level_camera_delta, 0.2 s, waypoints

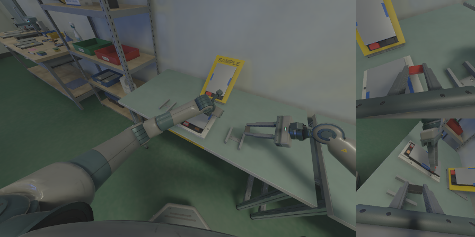R 370 501 379, -59 61 53, 35 -39 85, 42. L 254 534 548, 53 68 50, 68 0 -73, 42. Base. Camera 623, 0 74 67, 100 0 0

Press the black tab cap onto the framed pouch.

R501500500501501500490 L501500500500501500490 B457514560
